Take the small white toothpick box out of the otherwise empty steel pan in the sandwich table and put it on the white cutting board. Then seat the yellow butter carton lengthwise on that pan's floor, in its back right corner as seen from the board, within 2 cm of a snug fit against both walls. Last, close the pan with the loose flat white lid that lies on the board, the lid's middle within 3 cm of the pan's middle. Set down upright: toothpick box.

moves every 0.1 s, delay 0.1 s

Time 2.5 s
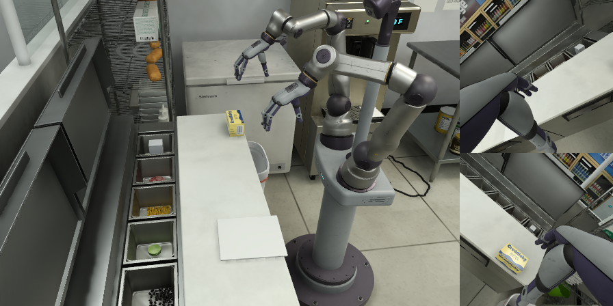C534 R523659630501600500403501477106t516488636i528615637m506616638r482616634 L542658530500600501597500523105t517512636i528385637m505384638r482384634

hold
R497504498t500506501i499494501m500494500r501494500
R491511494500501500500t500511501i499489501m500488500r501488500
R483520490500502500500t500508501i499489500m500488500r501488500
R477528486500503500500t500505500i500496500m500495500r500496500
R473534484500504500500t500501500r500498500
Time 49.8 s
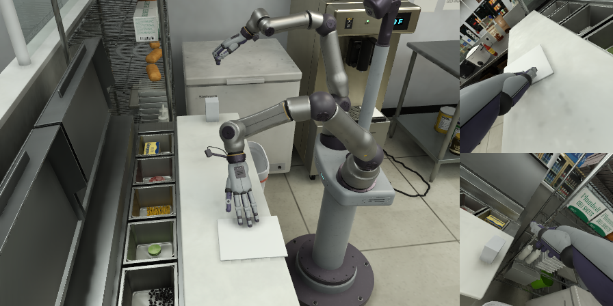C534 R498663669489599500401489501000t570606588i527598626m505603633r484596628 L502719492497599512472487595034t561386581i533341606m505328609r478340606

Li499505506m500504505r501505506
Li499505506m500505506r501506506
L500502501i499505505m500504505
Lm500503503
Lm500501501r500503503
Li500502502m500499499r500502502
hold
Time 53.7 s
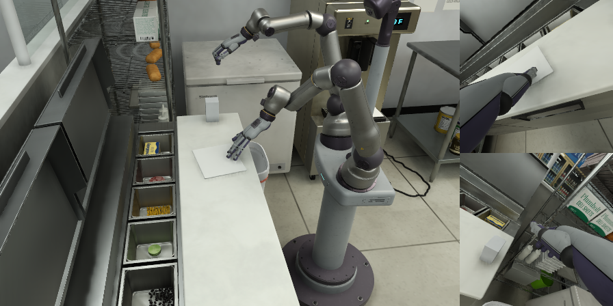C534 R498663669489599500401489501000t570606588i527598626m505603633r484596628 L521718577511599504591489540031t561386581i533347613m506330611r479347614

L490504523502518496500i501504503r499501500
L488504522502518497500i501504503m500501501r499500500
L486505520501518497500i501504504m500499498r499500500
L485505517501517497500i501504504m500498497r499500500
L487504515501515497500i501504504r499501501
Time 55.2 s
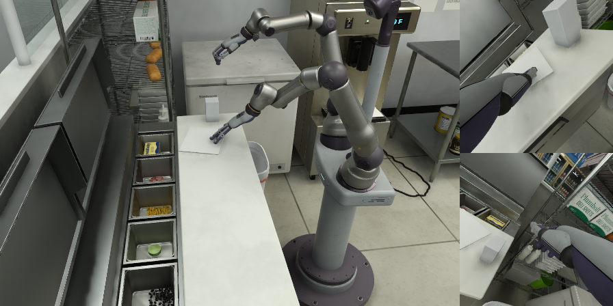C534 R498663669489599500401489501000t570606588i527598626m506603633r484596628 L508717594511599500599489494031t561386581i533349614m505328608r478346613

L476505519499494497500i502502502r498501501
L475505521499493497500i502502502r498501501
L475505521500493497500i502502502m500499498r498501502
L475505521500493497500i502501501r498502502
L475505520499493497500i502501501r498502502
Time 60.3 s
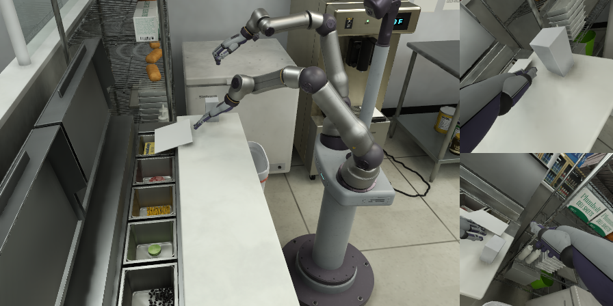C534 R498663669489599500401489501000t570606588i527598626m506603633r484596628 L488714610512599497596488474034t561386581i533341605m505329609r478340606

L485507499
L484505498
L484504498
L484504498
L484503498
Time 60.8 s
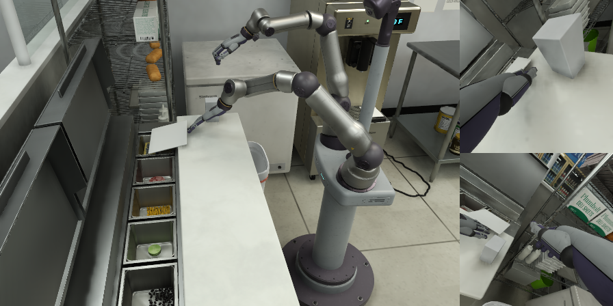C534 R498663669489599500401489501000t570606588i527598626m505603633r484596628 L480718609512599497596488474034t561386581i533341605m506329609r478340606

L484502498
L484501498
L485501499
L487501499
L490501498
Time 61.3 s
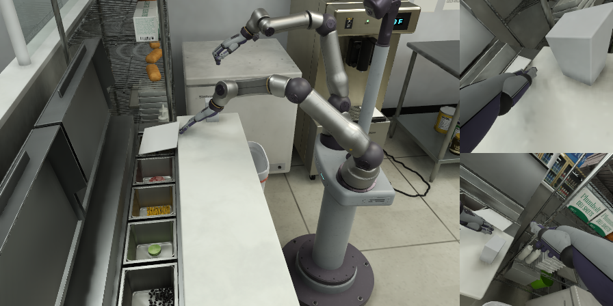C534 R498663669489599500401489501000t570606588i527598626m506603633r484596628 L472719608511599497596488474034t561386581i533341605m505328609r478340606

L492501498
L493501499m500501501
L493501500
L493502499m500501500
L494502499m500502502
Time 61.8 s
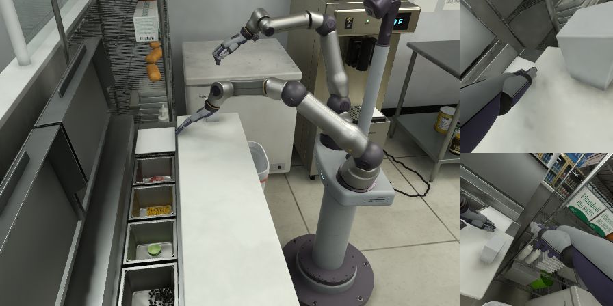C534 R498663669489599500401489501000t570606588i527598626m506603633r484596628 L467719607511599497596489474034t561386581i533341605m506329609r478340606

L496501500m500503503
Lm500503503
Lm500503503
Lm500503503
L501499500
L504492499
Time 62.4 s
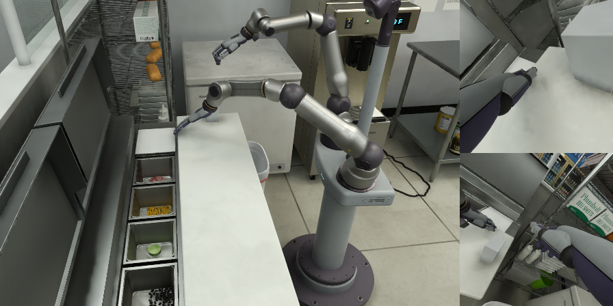C534 R497663669489599500401489501000t570606588i527598626m505603633r484596628 L466719607511599497596488474033t561386581i533341605m506331611r478340606

L509483497
L516473494
L522466490m500499500
L526463485
L530463481m500498499
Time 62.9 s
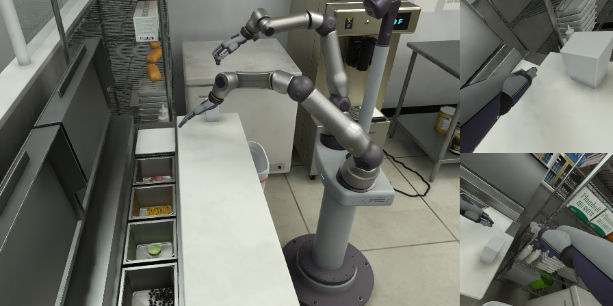C534 R497663669490599500401490501000t570606588i527598626m505603633r484596628 L474707604511599497596488474033t561386581i533341605m506332613r478340606

L531466479m500498498
L531467477
L529469478
L527471480
L522478484
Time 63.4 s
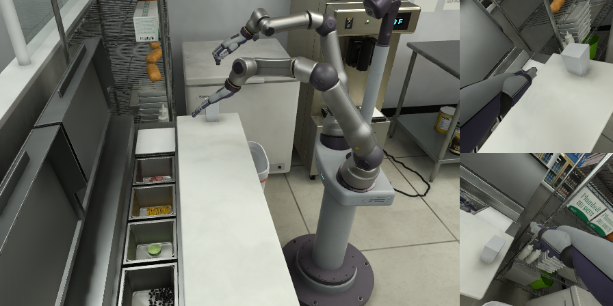C534 R498663669490599500401490501000t570606588i527598626m505603633r484596628 L491688592511599497596489474034t561386581i533341605m506330611r478340606

L515484489
L507492495
hold
L500500500
hold
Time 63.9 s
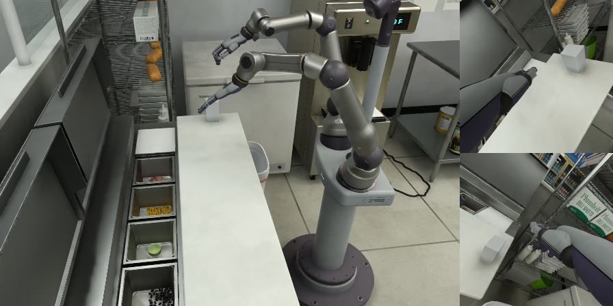C534 R498663669489599500401489501000t570606588i527598626m506603633r484596628 L496682588511599497596488474034t561386581i533341605m506330611r478340606

hold
hold
hold
hold
hold
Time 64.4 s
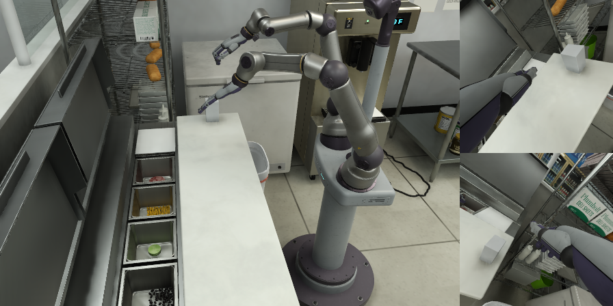C534 R498663669489599500401489501000t570606588i527598626m505603633r484596628 L496682588512599497596488474034t561386581i533341605m505330611r478340606

done
